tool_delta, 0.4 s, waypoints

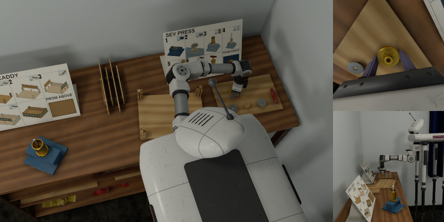R 434 1689 942, 0 100 -1, 29 1 96, 57. Base. Camera 1714, 4 90 44, 100 -4 0

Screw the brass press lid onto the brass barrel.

R560470436499500482489 B500500500
